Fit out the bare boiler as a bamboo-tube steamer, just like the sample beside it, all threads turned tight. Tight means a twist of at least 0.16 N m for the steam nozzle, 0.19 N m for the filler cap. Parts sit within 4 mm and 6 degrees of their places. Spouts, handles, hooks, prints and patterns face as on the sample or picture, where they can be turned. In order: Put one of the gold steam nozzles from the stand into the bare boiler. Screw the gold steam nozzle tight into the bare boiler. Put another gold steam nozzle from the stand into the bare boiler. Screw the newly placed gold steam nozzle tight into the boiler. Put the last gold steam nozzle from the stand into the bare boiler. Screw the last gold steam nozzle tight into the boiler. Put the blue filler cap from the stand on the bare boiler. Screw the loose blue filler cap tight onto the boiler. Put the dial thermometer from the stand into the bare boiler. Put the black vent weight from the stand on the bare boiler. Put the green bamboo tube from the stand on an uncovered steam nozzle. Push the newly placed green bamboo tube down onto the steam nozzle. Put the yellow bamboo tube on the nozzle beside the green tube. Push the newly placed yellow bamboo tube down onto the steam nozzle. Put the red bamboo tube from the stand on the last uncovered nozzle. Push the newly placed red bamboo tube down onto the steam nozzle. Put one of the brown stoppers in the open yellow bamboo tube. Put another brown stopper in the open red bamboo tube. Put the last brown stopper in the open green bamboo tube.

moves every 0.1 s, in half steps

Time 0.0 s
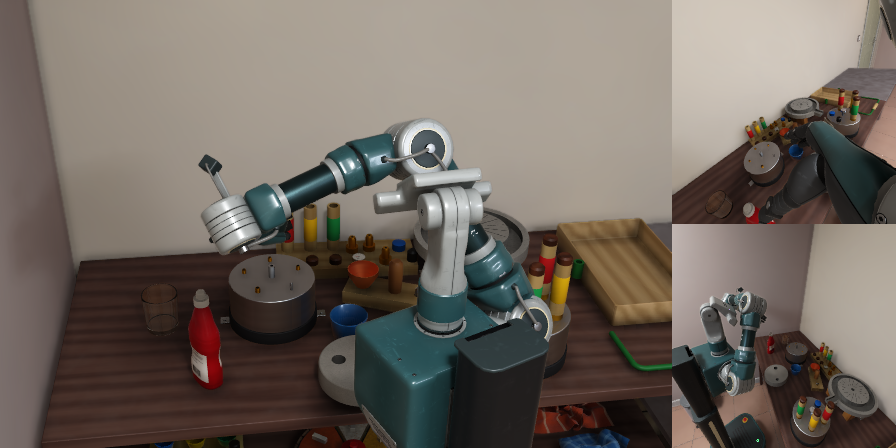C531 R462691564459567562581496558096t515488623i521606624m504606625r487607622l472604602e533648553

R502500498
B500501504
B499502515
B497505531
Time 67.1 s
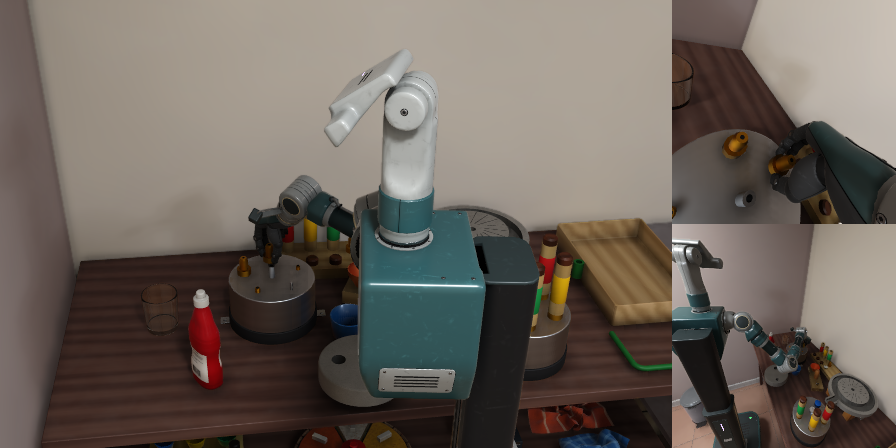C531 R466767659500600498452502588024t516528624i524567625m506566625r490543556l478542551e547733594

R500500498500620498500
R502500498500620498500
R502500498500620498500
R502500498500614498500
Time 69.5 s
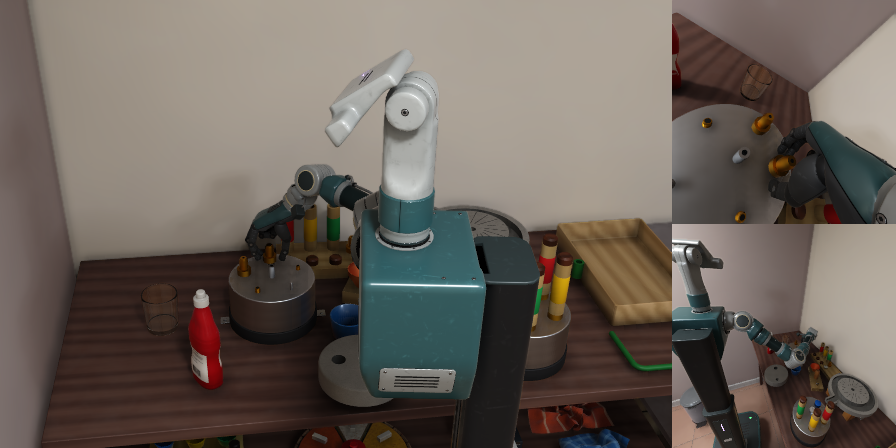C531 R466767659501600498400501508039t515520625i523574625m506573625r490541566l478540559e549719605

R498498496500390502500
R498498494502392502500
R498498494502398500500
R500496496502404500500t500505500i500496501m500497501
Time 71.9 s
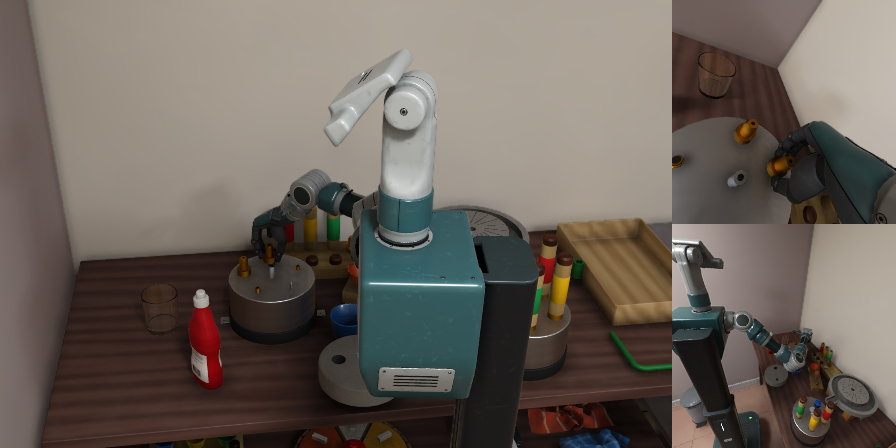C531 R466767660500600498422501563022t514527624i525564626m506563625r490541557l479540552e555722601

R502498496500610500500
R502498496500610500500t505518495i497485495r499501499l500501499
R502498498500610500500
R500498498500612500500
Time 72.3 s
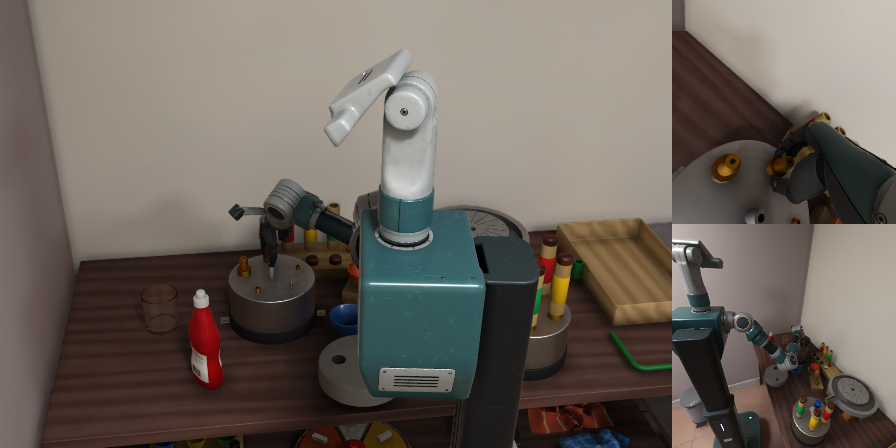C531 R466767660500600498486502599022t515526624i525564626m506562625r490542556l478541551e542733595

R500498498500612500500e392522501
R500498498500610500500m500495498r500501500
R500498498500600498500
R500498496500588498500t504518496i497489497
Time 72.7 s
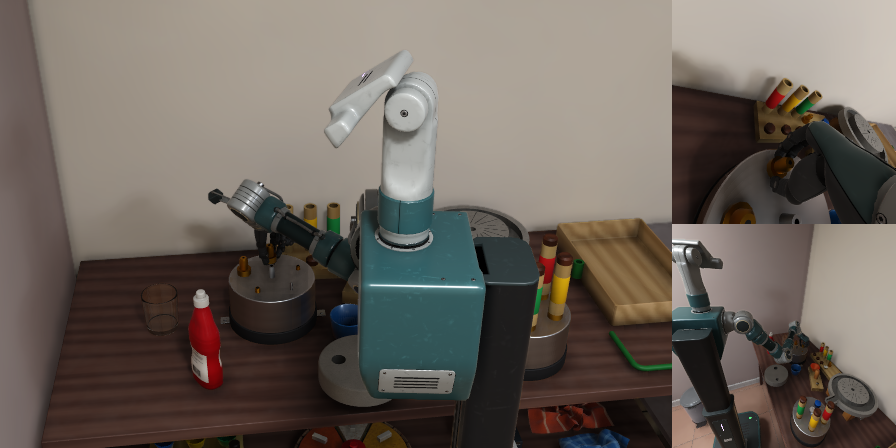C531 R466767659500600498556502583022t515525624i525563626m506561625r490543556l478542551e522736595

R500498498500560500500t502507499i499496499m500498500
R500498498500530500500t501500500i500501500m499500500r500499500
Rt501499500m500501500
R500498500500498500500t501498500i500502500m500501500
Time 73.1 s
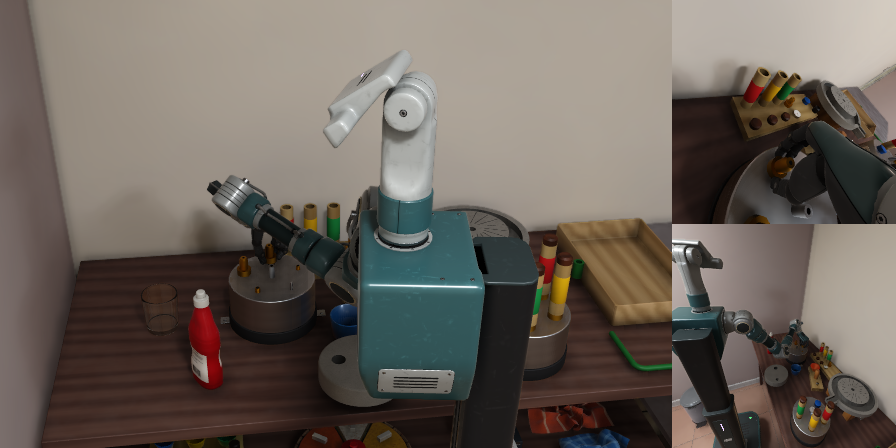C531 R466767659500600498576501565025t514524625i525564626m506563625r490542556l478542551e513736594

R502498500500472500500t501498500i500502500m500502500
R502498500502438500500t501496500i500505500m500505500l500500501e568500507
R502496498502412502500t501494499i500509499m500511499r500498503l500499503
R502496498500398502500t501496500r500499506l501497504
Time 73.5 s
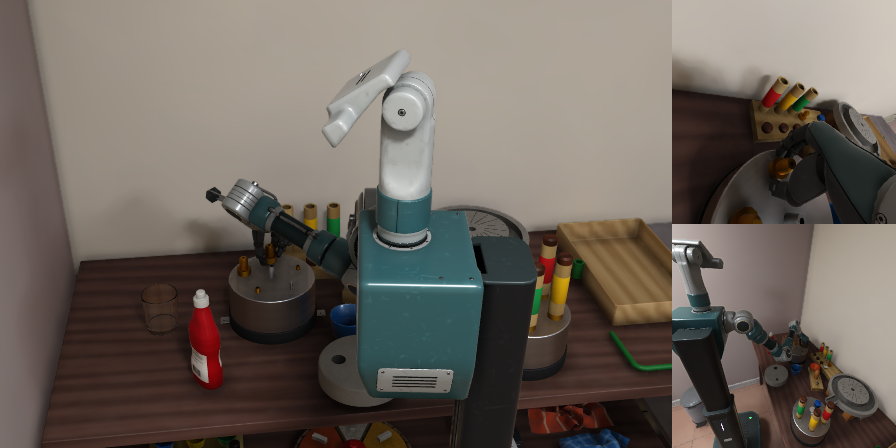C531 R466767659500600499548501588035t515519624i525570626m506568625r490541557l478541552e524736595

R502496498500392500500t501500500i499504500m500506500r500499505l500499504
R500498498502390500500t500502500l500499502e604472509
R500498498502392502500r500500502l500500502
R500498498500392502500m500499500r500500502
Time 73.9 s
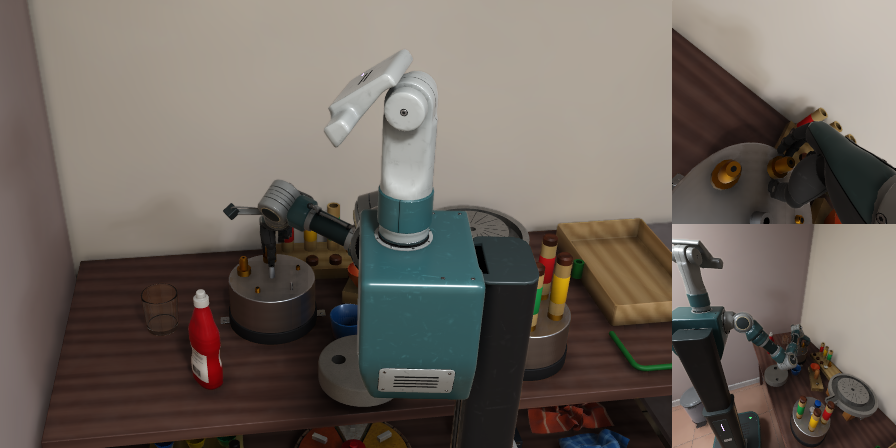C531 R466767659501600498476502597040t515519624i524574626m506575625r490540562l478539556e544731596

R500496498500392502500r500500502l501500502
R500496500502392502500r500500502
R500498500502396502500r500500502l501500502
R500498500500400502500r500500502
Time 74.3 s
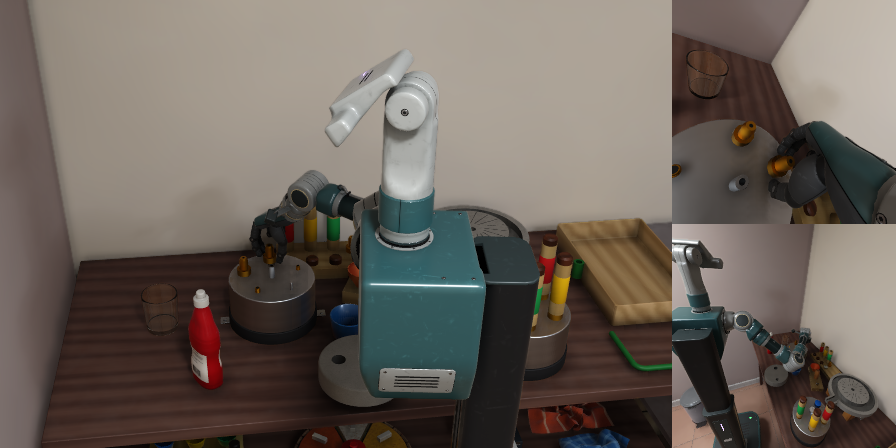C531 R466767659501600499417502555039t515520624i524574626m506574625r490540564l479539558e555720602

R500498498500400502500l500500502e474466537
R500498498500398502500r500500501
R498498496500396500500
R498498496500394500500
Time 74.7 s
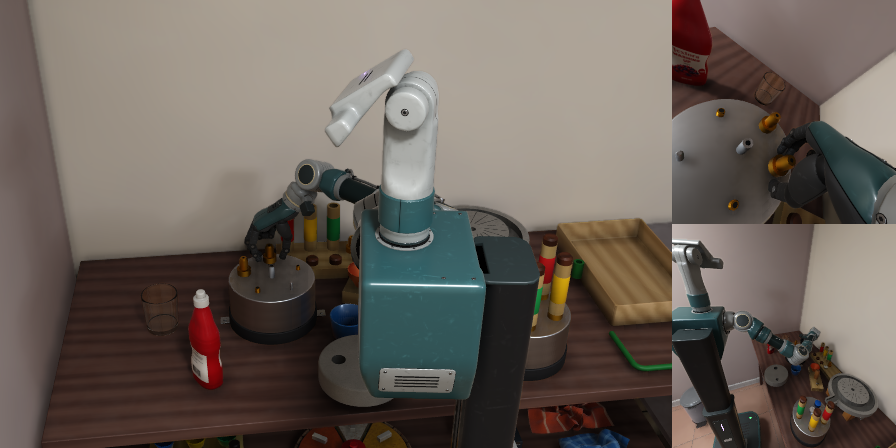C531 R466767659501600498401500488039t515520624i524574626m506574625r490540566l478539560e548714609

R498498494500396500500
R498498494500402500500
R500498494502408500500t500503500i500495499m500497500
R502498496502416500500t500505500i500494499m500495500
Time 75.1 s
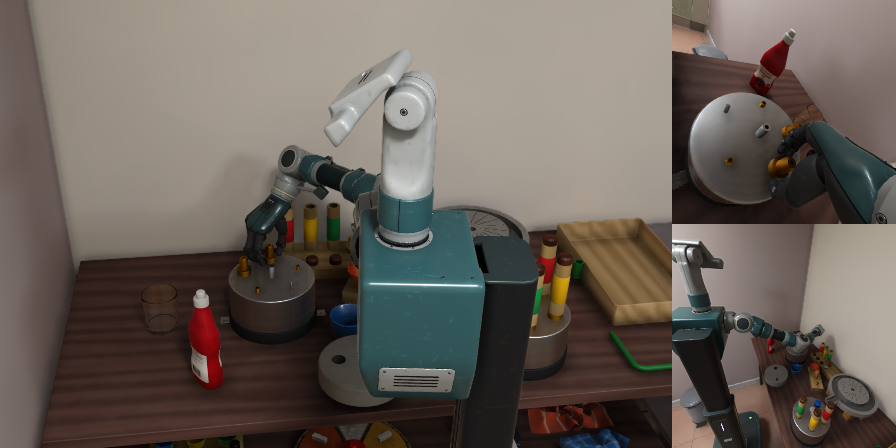C531 R465767659500600498431499428038t515520624i524573626m506573625r490540566l478539560e529706617

R504498496500428500500i500494500
R504496496500454500500t500504500i500496500m500495500
R504496494500480500500t500503500i500496500m500495500
Rt500501500i500501500
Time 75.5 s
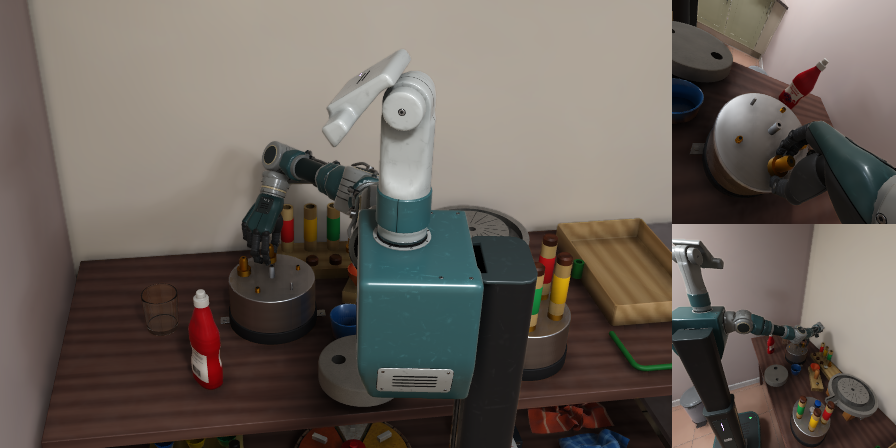C531 R465766659500600498460498408028t515525624i524568626m506567625r490540566l478539560e516703618

Rt500498500m500495500
Rt500505499i499496499m500498499
Rt501511498i499493499m500495498r500500497l501500497
R504498494500502500500t501516496i499491498m500493497
R504498494500524500500t501512497i499493498m500494497r500500497
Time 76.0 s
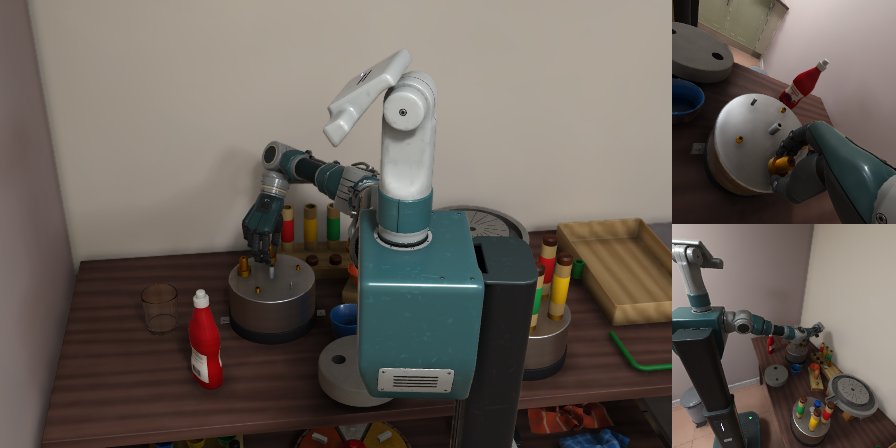C531 R465766659500600498459498409025t515526624i524567625m506565625r490540564l479539557e516703618

R502498494500550500500t501512497i499492498m500493497r500500497l501501497e560520493
R504498494502572500500i499493498m500494498
R504498494500586502500t502514496i499492498r500500497
R504498496500596502500t503517496i499491498m500493498r500500497l500500498
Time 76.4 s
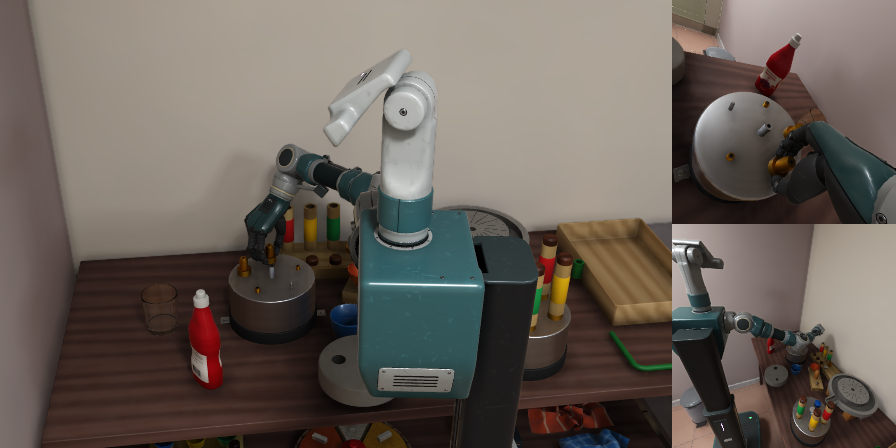C531 R466767659501600499424500435024t513526624i524566625m506565625r490540561l479540555e532708616

R504498498500604502500t504518495m500492497l500500498
R502496498500606500500r500501497l500500498
R502496498500606502500i498490497l500501498
R502498498500604502500e550538456
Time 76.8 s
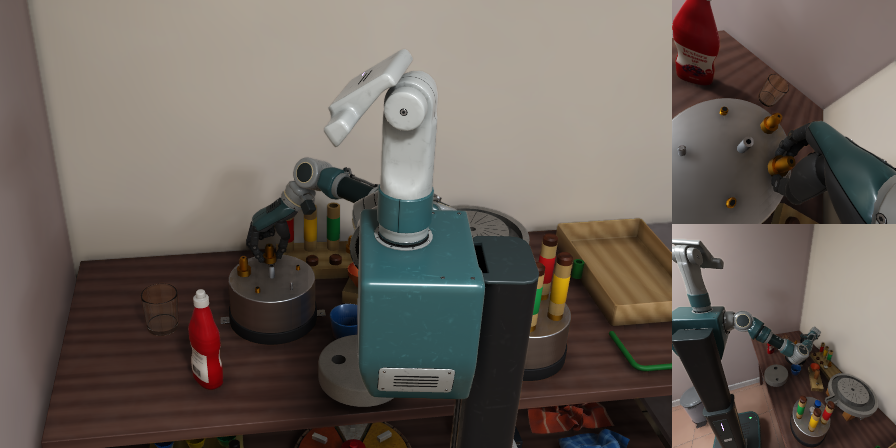C531 R466767659501600498400501501023t514527624i525566626m506565625r490541557l479540552e550715608

R502496498500604502500e526548455
R502496500500604500500t504516496i498488497r499501499l500501499
R500498500500604500500e486550465
R500498498500606500500
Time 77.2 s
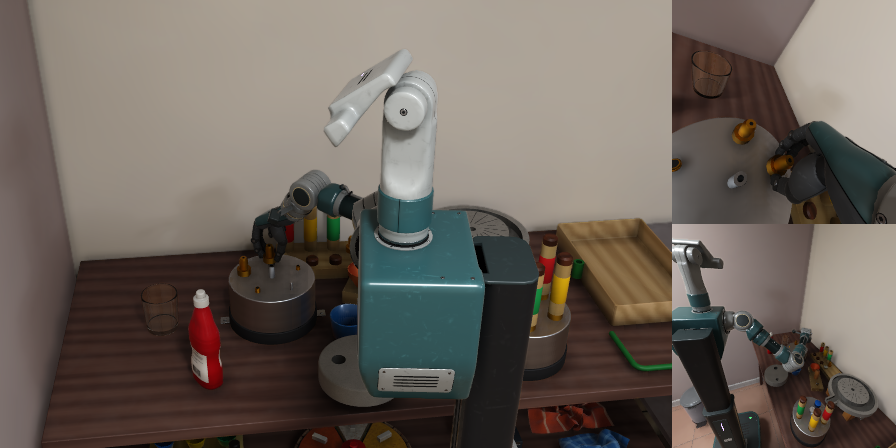C531 R467767660500600498425501566022t516528624i525566626m506562624r490542556l478542551e554724599

R500498498500608500500t503517495m500495498r500502499
R500498498500610500500
R498498498500610500500
R498498498498610498500m500497500
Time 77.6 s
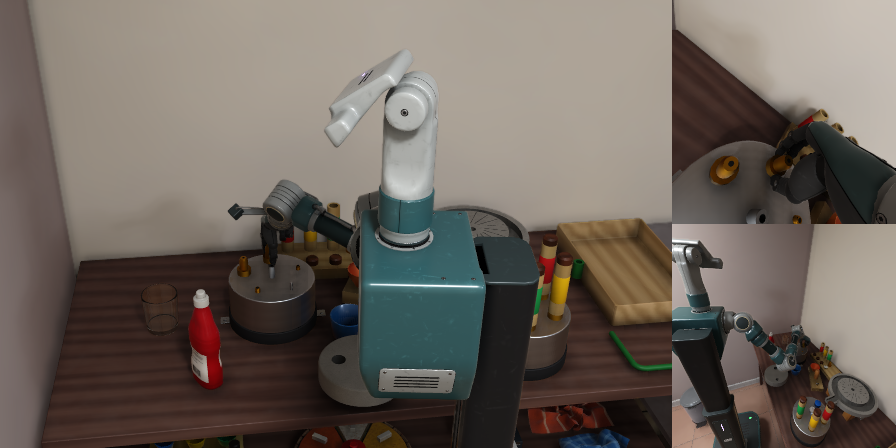C531 R467767659499600499490501600022t515527624i525565626m506561624r490543556l478542551e541734594

R498498500498610498500e390516503
R498498500498608498500
R500498500500598498500
R500498500500582498500t505515496i498494498m500499499
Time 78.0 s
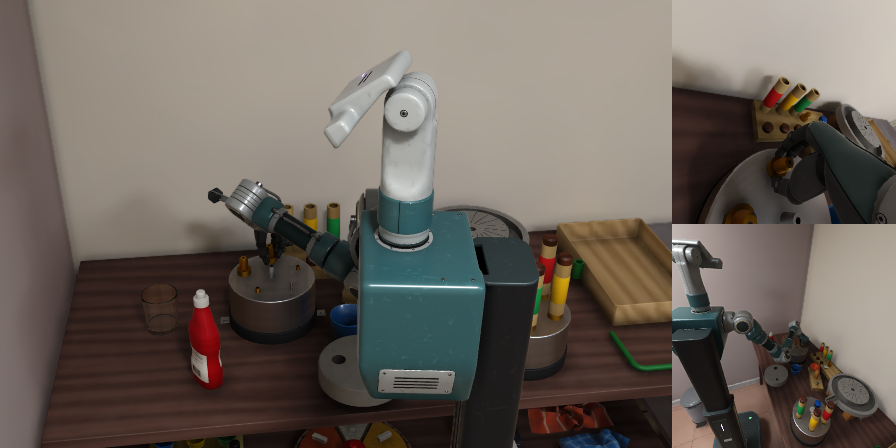C531 R466767659499600499559502581022t513526624i524564625m506561625r490543556l478542551e520737594

R500498500500552498500t502505499i499498499
Rt501500500i500501500m500501500
R502498500498504500500t501499500i501502500m500501500
R502498500498494500500t502499500i501503500m500502500
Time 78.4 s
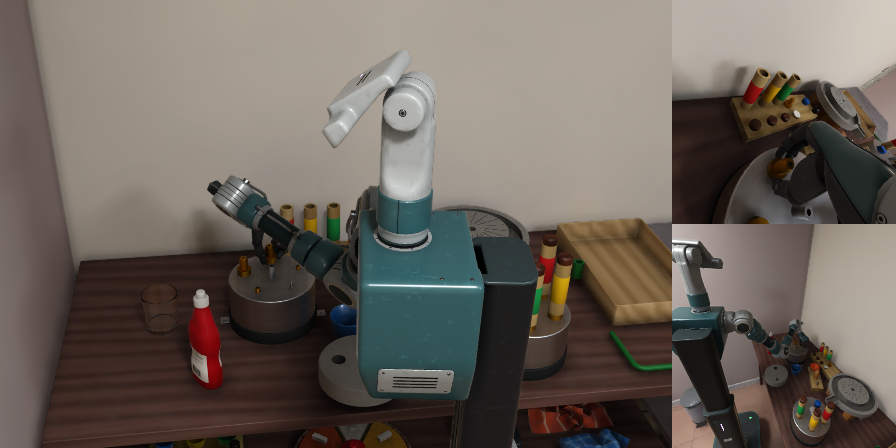C531 R466767659500600499576501565026t511523624i524565625m506562624r490543556l478542551e512736594

R500500498500466500500t502499500i500503500m500503500
R500500498500432500500t502496500i500506500m500508500r500499501l500499501e574502505
R502498498500406500500t503495500i500507500m500509501r500499502
R502496500500396500500t502497500i500506500m500508501r500498506l501498505
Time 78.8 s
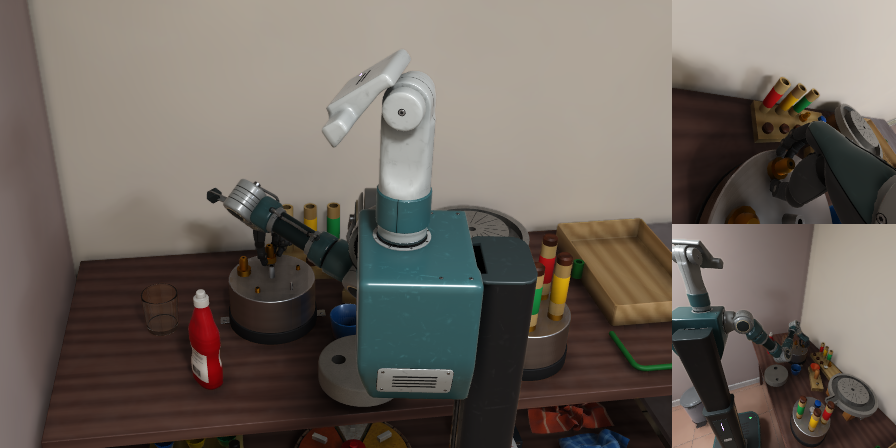C531 R466767660500600499545501589036t514519624i524571625m506569625r490542557l478541551e525737594

R500498498500392502500t501500500r500499504l501499504
R500498498500390502500i499501500r500498507l501499506e604470509
R500496498502390502500r500499505
R500496500502390502500r500499504l500499504
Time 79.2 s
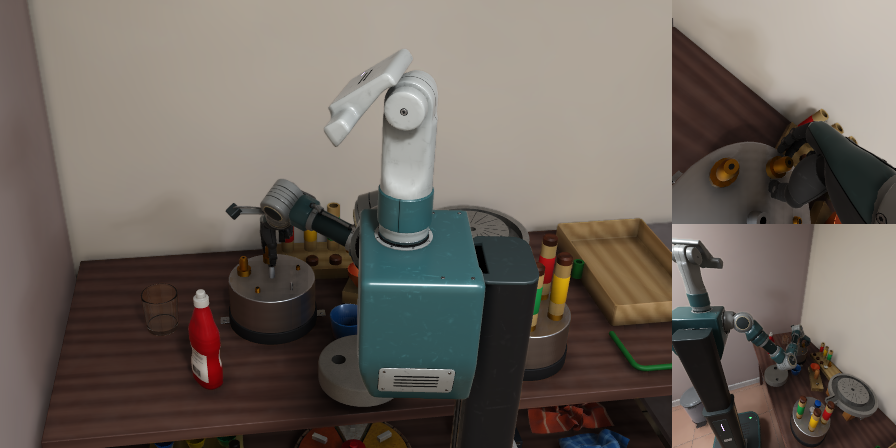C531 R466767660501600498473502596040t515519624i524574625m506574625r490540564l479540558e545732596

R500498498500390502500r500500502l500500502
R498498498500392500500l500500501
R498498498502394502500
R498498498500396502500e494456538
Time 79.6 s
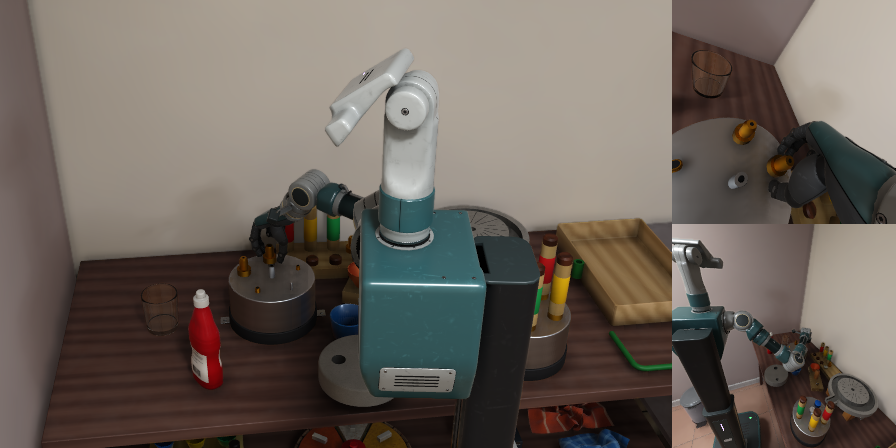C531 R466767660501600499415502552040t515519624i524574625m506574625r490540566l479539559e555720602

R500498498500396502500
R498498496500396502500
R498500496500396500500
R498500496500394500500
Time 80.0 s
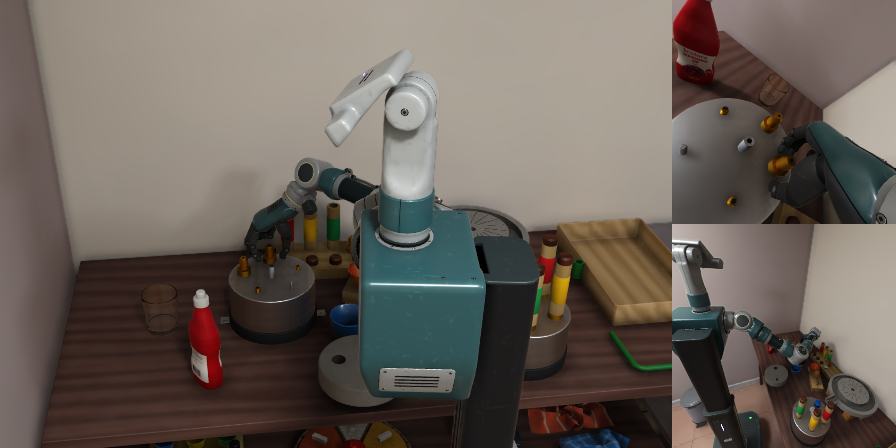C531 R466767659501600498401500483040t515519624i524574625m506574625r490540566l479539559e546714610

R498498496500396500500
R498498494502402502500
R500498494502412500500t500505500i500496500m500495500
R504498494502422500500
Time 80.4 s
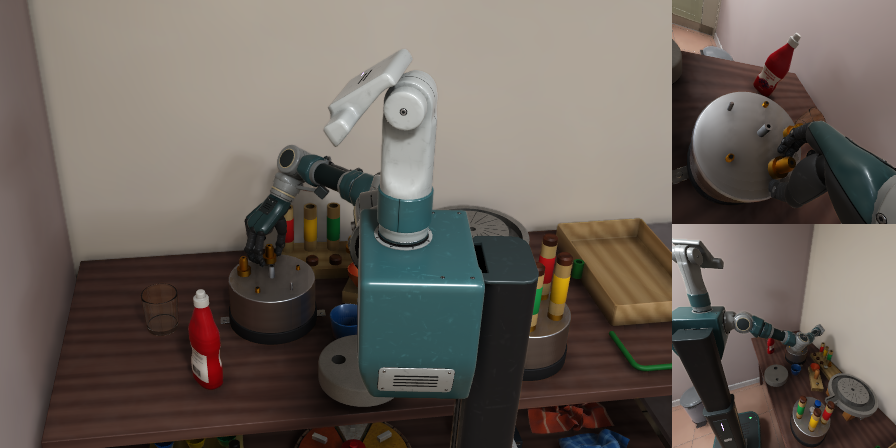C531 R465767659500600499434499425038t515520624i523573625m506573625r490540566l479539559e528706617

R504496496500436500500t500505500i500496500m500495500
R504496496500460500500t500504500i500496500m500495500
Rt500504500i500496500m500495500
Rt500499500i500496500m500495500
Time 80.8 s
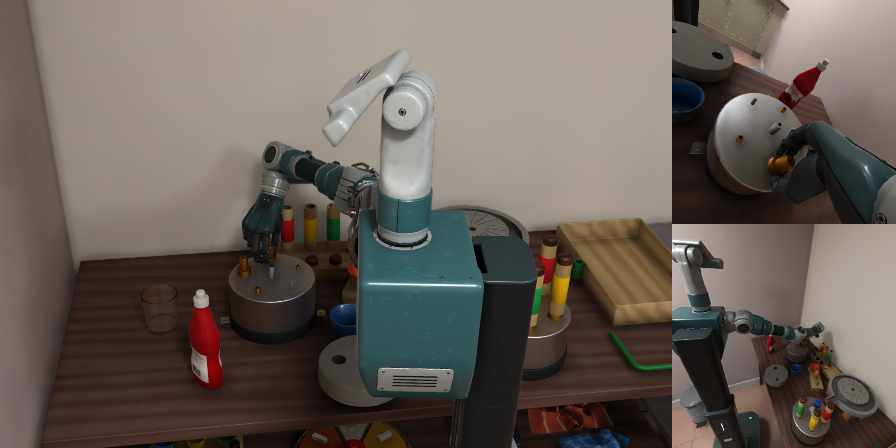C531 R465766659500600498460498408028t515525625i524568625m506566626r490540566l479539559e516703618

Rt500503499i500499500m500498499
Rt501511498i499496499m500495498r500500498l500500498
R504500494500518500500t502518495i499493498m500493496r500500497
R504500494500542500500t501516496m500493497l501500497
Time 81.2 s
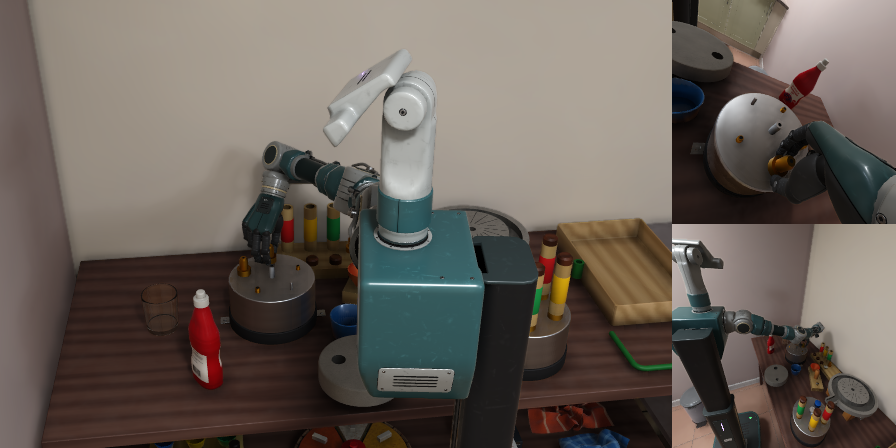C531 R465767659500600498457498410025t515526624i523567625m506566625r490540564l478539558e517703618

R502498492500562500500t501518495i499492498m500491497r500500497
R502498492500578500500t502518495i499491498m500490497r500500497l501501498
R502498494500588502500i499492498l501501498
R502498496500598502500t504519495r500500497l500500498
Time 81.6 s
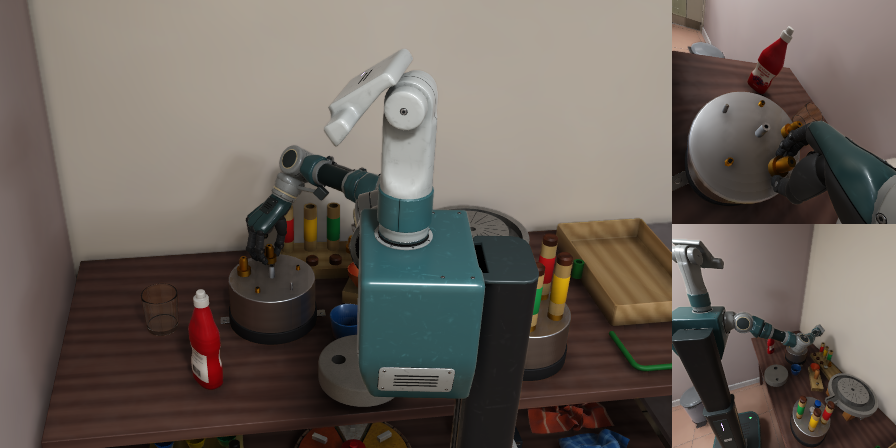C531 R466767659501600499419500442024t513527624i524566625m506565625r490540561l479540555e535708616

R502498498500604502500l500500498
R502496498500606502500
R502496498500606502500r500501498l500501498e562534457
R502496498500604502500e540542456
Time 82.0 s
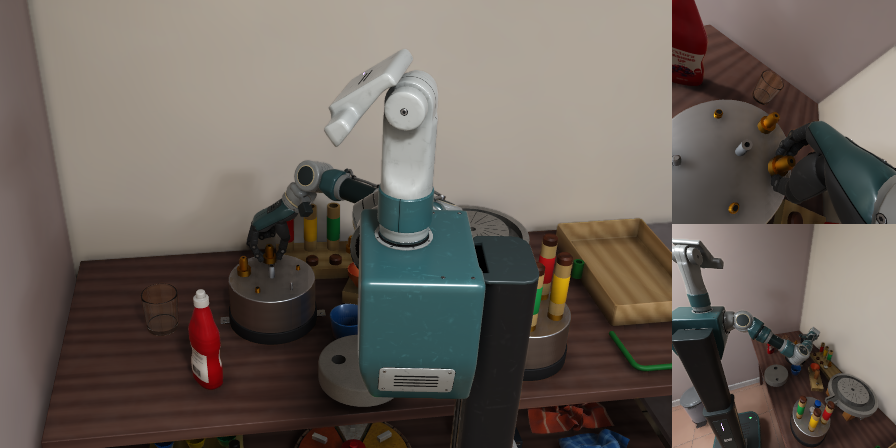C531 R466767659501600498400501509024t514527624i524567625m506566626r490540559l479540553e552714607

R502496498500602502500
R500496498500600500500i498491498r500501498l500501499e502544466
R500496500500604500500
R500498500500608500500
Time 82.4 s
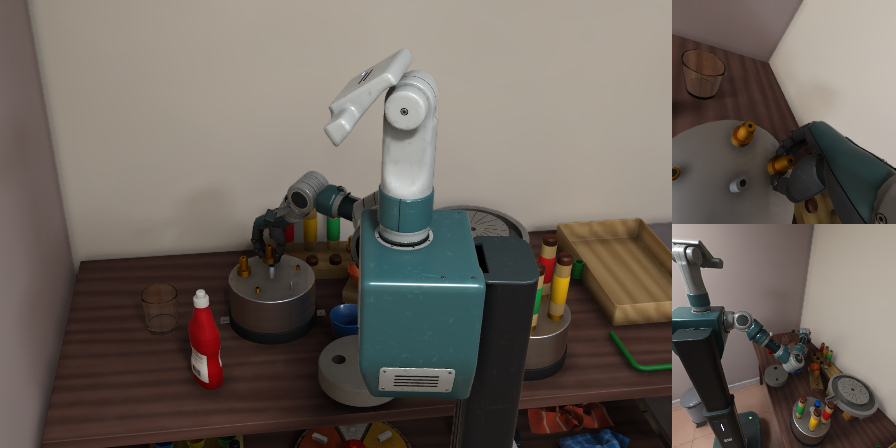C531 R466767659500600498430502571024t516527624i524567626m506566626r490541557l478542552e554723600

R500498500500610500500r499502499l500500499
R500498500500610500500
R502498500500610500500
R502498500500608498500e400524501
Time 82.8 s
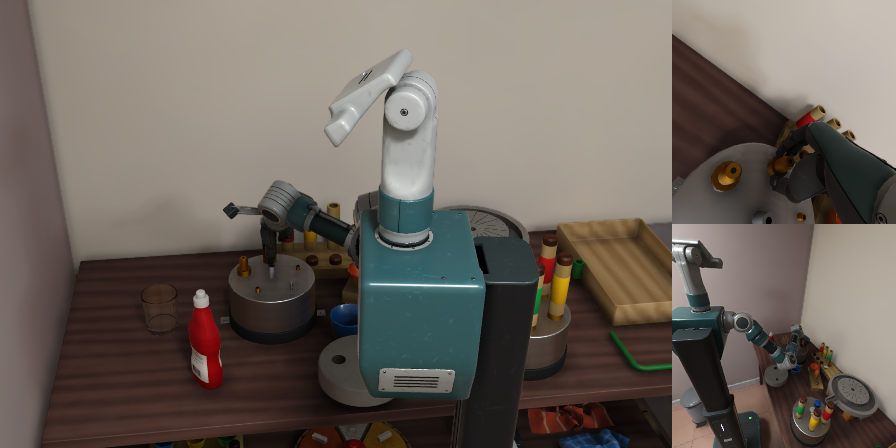C531 R466767659499600498498502600024t516526625i524566625m506565625r490543556l478542551e540733595

R502498500500608498500
R502498500500604498500
R502498500500594498500
R504498498498570498500t502511497i500496499m500495498
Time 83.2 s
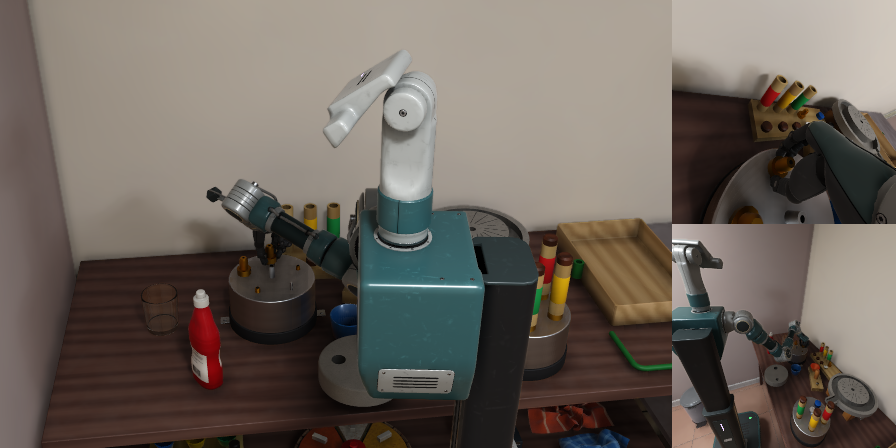C531 R466767659500600499563501578024t514526625i523565625m506564625r490543556l478542551e519736595

R504498498498538500500t501501500i500499500m500499500
R504498500500514500500t501499500i500501500m500501500
Rt501499500i500502500m500502500
R502498498500484500500t501499500i500503500m500503500
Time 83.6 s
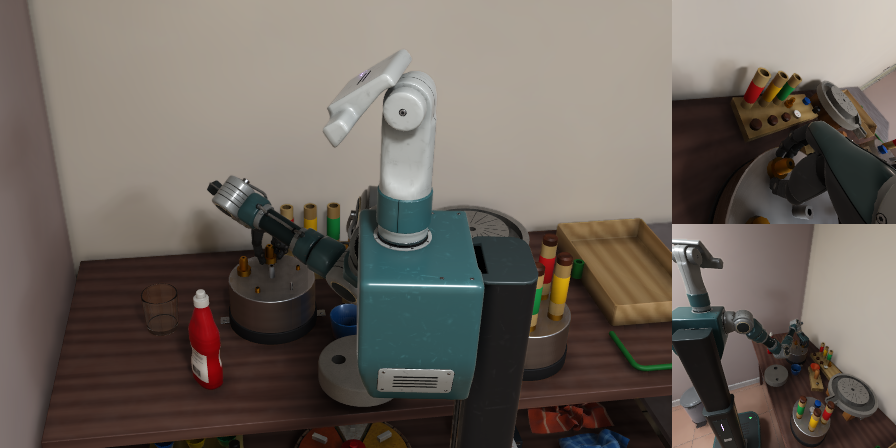C531 R466767659500600499576501565029t514522625i524566625m506565625r490543556l478542551e514735595

R502498500500452500500t501499500i500504500m500503500e552498508
R502498500500420500500t501495500i500507500m500508500r500499502l500499501
R504498500500402500500r500498506l501498505
R502498498500394500500t499498499m500505500r500499504l501499504e610484507
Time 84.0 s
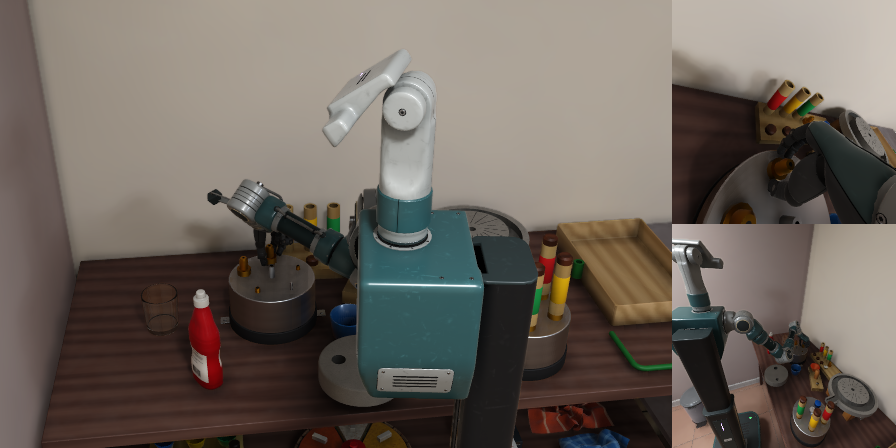C531 R466767660500600498539502592039t516519625i524573625m506573626r490542558l478540552e528735596

R500498498502390500500t499501500i500501500m500501500r500497504l500500504
R500498498502390502500r500498504l500499504
R500498498500390502500t500501500l501499504
R500496498500390502500
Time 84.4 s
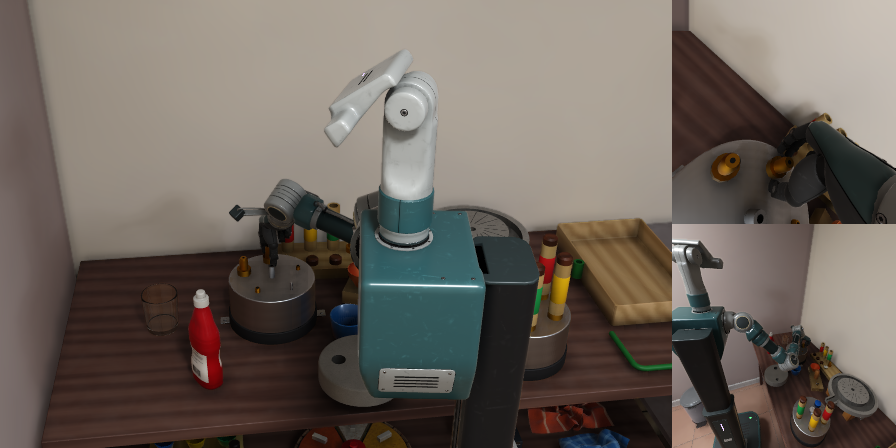C531 R466767660501600498465502594040t515519625i524574625m506574626r490539564l478539558e547729597

R500496498502390502500r500500502l501500502
R500498498502394502500
R500498498500398502500r500501501
R498498498500400502500r500501501
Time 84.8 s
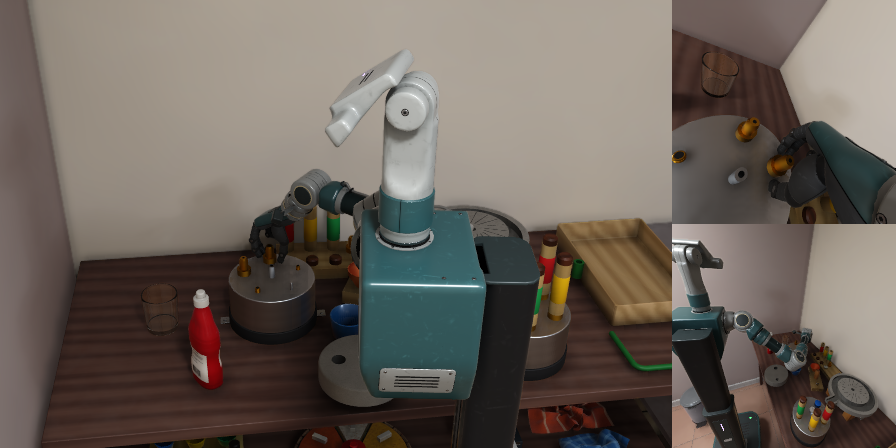C531 R467767660501600498411502546040t515520624i524574625m506574626r490540566l479539560e555718604

R498498498500400502500e460474534
R498498496500398502500
R498498496500394500500
R498500494502392500500
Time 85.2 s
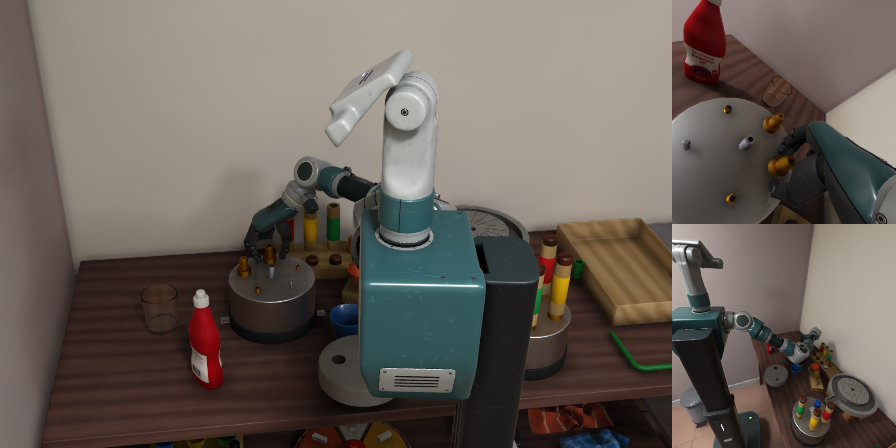C531 R466767659500600498403500477040t515520624i524574625m506574626r490540566l479539560e546712611

R498500496502400500500
R500498494500408500500t500501500i500499500m500499500
R502496496500416500500t500505500i500495500m500494500
R504498496502424500500i500495500
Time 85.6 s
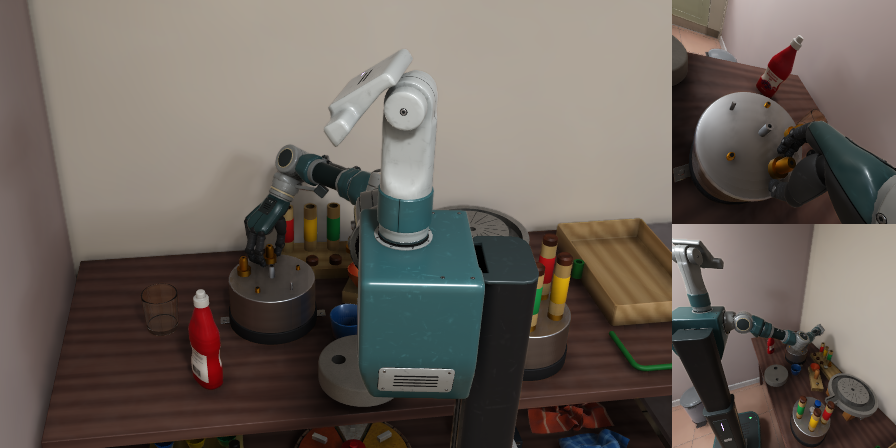C531 R465767659500600498437499423037t515521624i524572625m506572626r490540566l479539560e526705618

R504498496502440500500t500505500i500495500m500494500
R504496494500466500500t500505500i500495500m500494500
Ri500495500m500494500
Rt500500499i500494500m500494500
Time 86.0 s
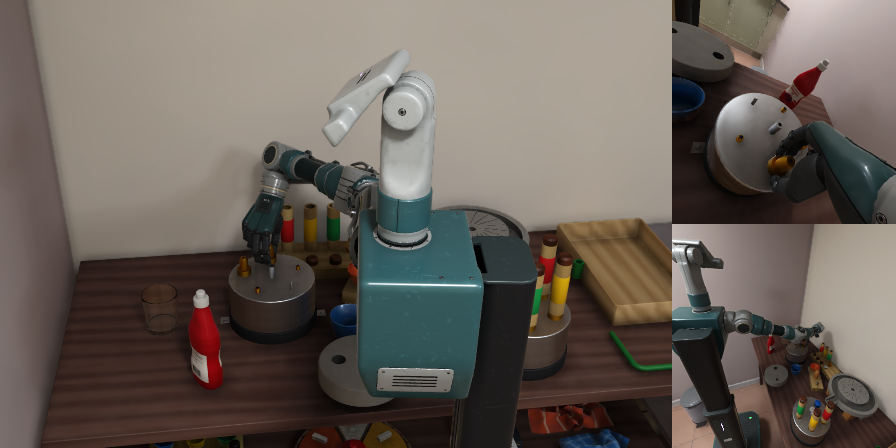C531 R465767659500600498460498408026t515526625i524567626m506565626r490540566l479539560e516703618

Rt500504499i499498499m500498499
R504498494500504500500t501512497i499495498m500495497r500500498l500500498
R504500494500524500500t502519495i499493497m499493496r500500497
R504500494500550500500t502519494i499491497m499491496l501500497e562520493
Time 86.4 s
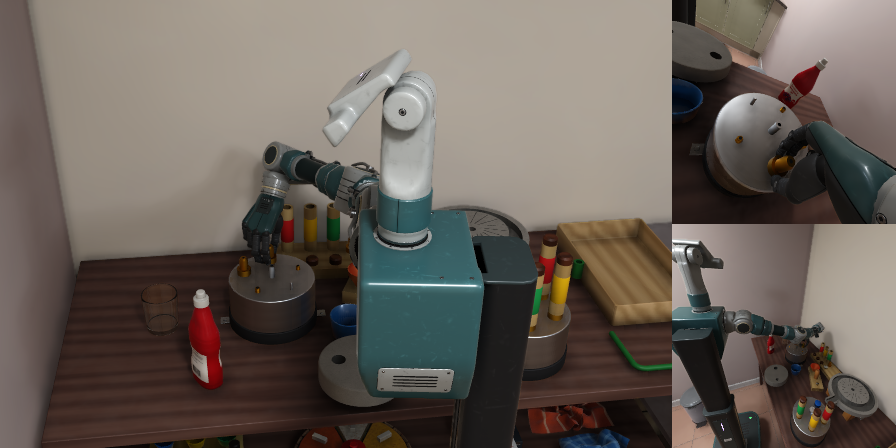C531 R465767659500600498455498411023t515527624i524566625m506564625r490540564l479539558e518703618

R504498494502570500500t502519495r500500497
R504498494500582500500t503518495r500500497l501501497
R504498494500592500500
R504496496500602502500t504518495r500500497l500500498
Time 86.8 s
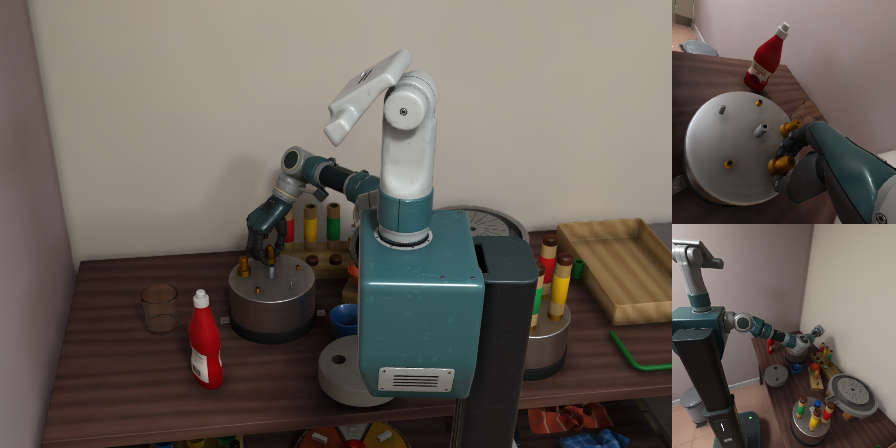C531 R466767659501600498416500446023t513527624i524565625m506564625r490540561l479540555e536709615

R504496496500608502500l500500498
R504496498500608502500t505518495r500501497l500500498
R502496498500606502500e554538454
R502496498500602502500r500501498l500501498e532544455
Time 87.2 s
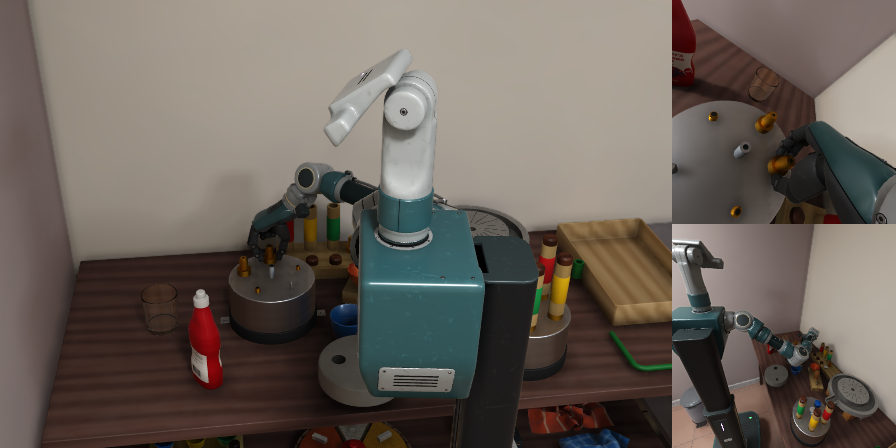C531 R466767660501600498401501516022t515528624i524566625m506564625r490541558l479540553e553716606

R502496498500602502500
R500496500500594502500i498489497r500501499
R500494500502586502500t502515496i498490498m500492497l500501499
R500494500502560500500t500507498i499496499m500497499
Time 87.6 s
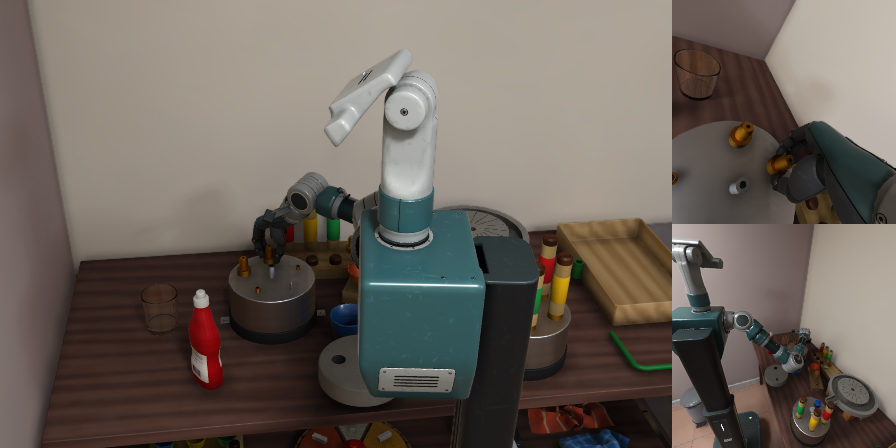C531 R467767660500600498431501573022t515528624i524566625m506563625r490542557l478541551e554724599

R500496500500532500500t500501500i500501500m500501500r500499500l500500501
Rt501500500i500502500m500502500l500499501
R500496498500500500500t502500500i500503500m500503500
R498498498500474500500t501499499i500503500m500503500
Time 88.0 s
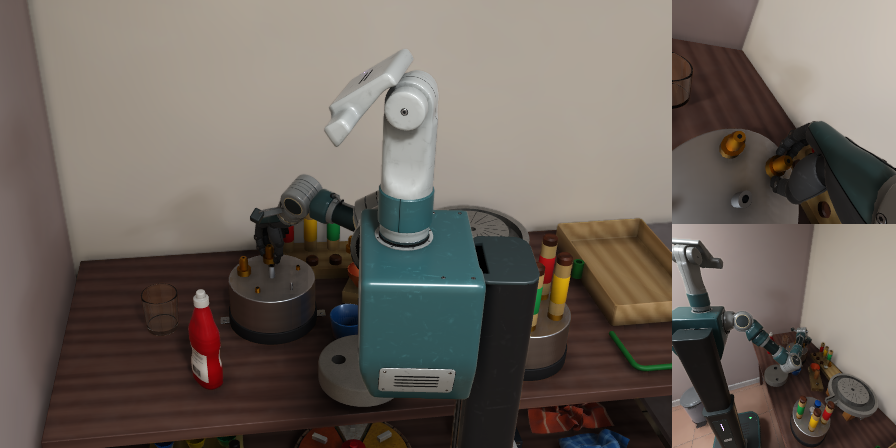C531 R467767660500600498442501581027t515525625i524568625m506565625r490541557l478541552e552726598

R498498496500442500500t501498499i500504500m500504500
R500500496502418500500t501495500i500505500m500507500r500499502l501499502
R502500496502408500500t500495500i500503500r500501505l501498503e503458532
R500500496500402500500t500497500r500500505l501499505
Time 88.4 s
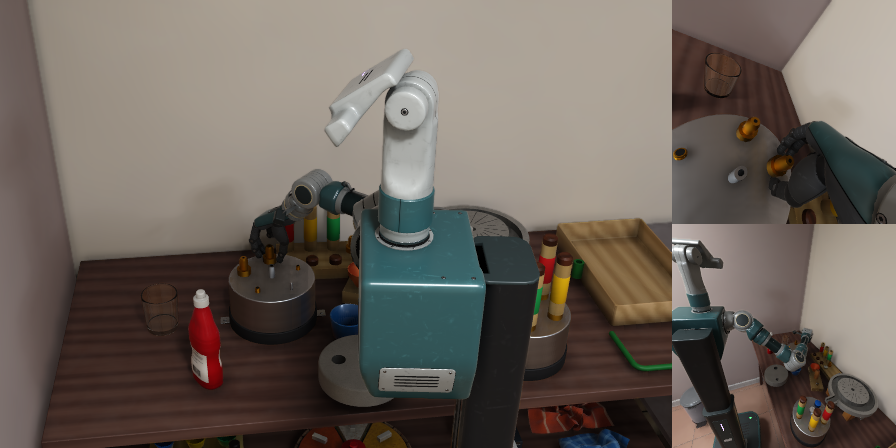C531 R467767660501600499410501544037t515521624i524573625m506572625r490540559l478539554e555719603

R498498496500400500500t500499500r500500503
R498498496502402500500t500505500i500495500m501495500r500499505l500500504
R498498496502410502500m501495500l500500503
R498496496500432502500i500495500
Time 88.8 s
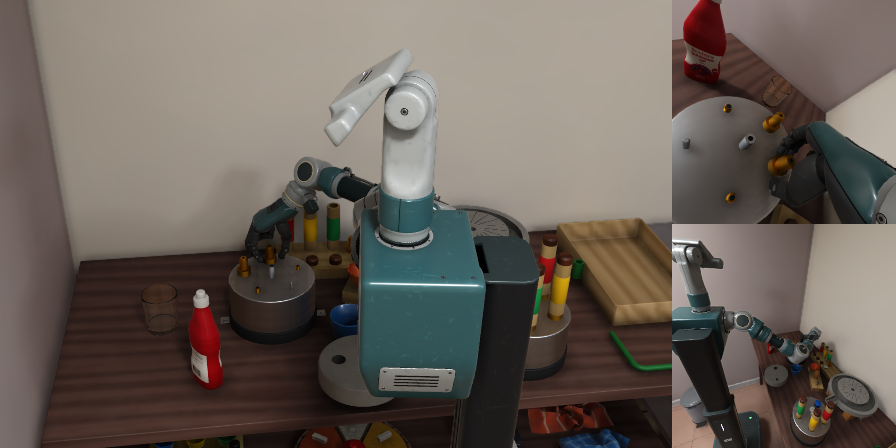C531 R466767659500600499402500480032t515523624i524570625m506569625r491540565l479539559e546713610

R500496496500464500500t500503500i500495500m500495500
R502498496500488500500t500503500i500495500m500495500
Rt499500500i499500500m500495500
Rt500504499i499497499m500498499
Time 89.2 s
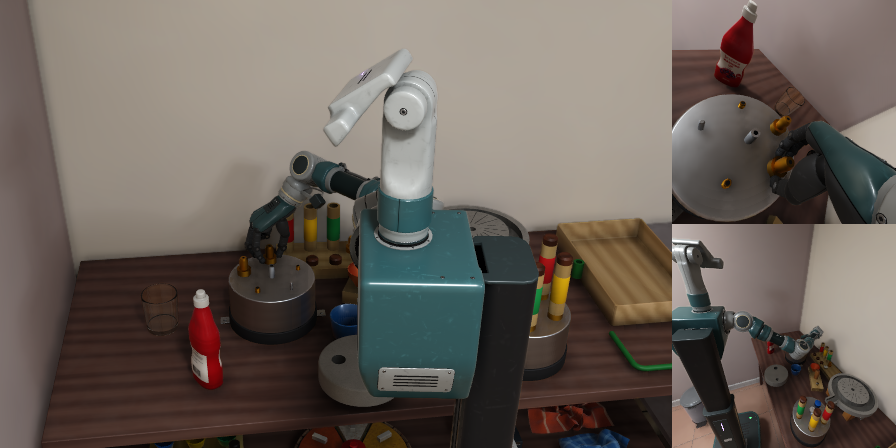C531 R466767659499600498407499464027t515525624i524567626m507566626r491540566l479539560e542712612

R504500496500504500500t501512497i499494498m499495497r500500498l500500498
R502500496500530498500t502516496i499491498m499493497r500500497l501500497
R502500496500562498500
R502500496500586500500t502516496i499491498m500492497r500500497l501501497
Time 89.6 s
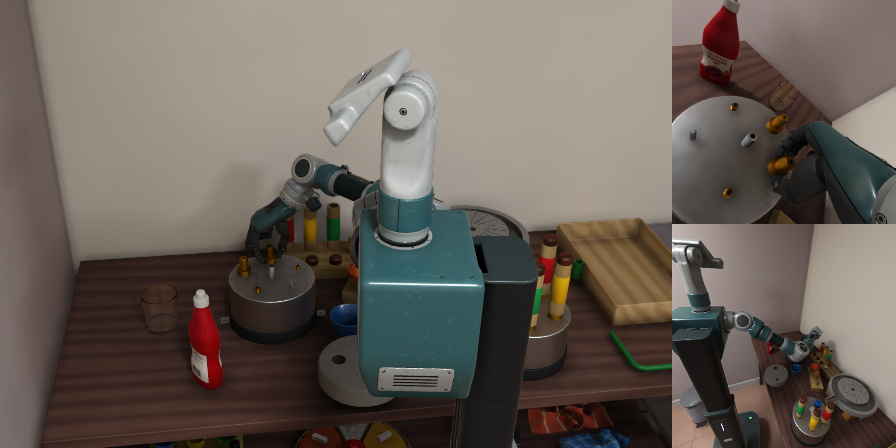C531 R466767659501600498401500483024t513527623i524566625m506565625r491540563l479539557e547713610

R502500498500596502500t505518495i498489497m500492497r500500497
R502498496500598502500t507519494i498488496m500491496l500500498
R502498496500596500500t509520494i497487496m500490496r499500497l500500498
R500498496500598500500t511520494l500500498e501538472
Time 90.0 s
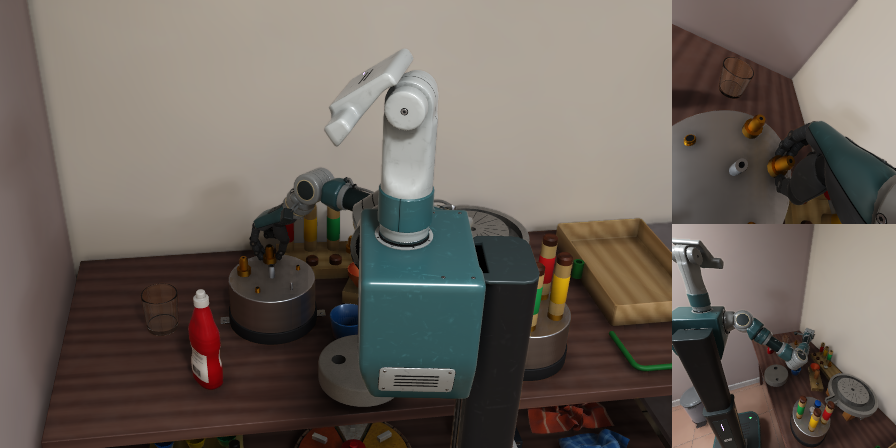C531 R466767660500600498411501546021t509530623i525565625m506565625r491540560l479540554e556717604

R500498498500602500500m499489496r500501497l500501498
R500498496500598500500t514520494r500501498l500501498
R500498496500590500500
R496498494500578500500t515518494i498485495m500497499r500501499
